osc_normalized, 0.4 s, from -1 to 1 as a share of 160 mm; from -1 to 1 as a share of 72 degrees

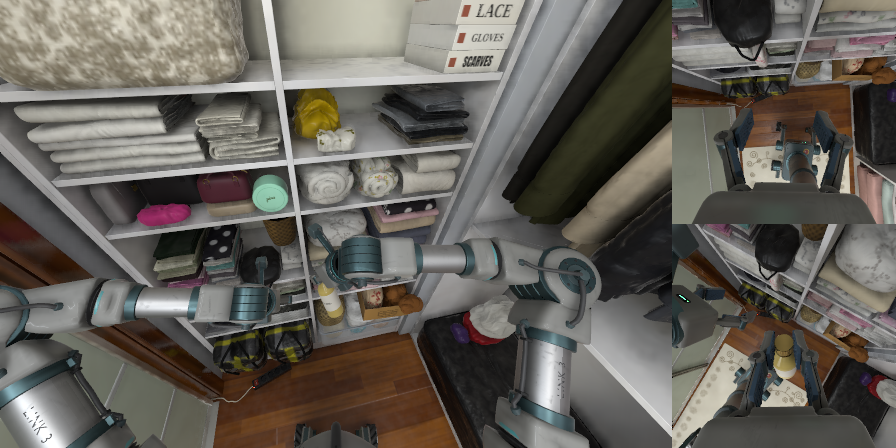R 432 41 147, 42 38 -82, 69 -73 1, 22. L 423 179 36, 50 5 -87, 9 -100 0, 77. Base. Head 0 41. Camera 98 1 626, 74 0 -67, 0 -100 0

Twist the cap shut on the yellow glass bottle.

[0.000, 0.001, 0.000, 0.000, 0.000, 0.000, 0.99, 0.000, 0.001, 0.000, 0.000, 0.000, 0.000, -0.60, 0.081, 0.027, 0.027, 0.000, 0.000]
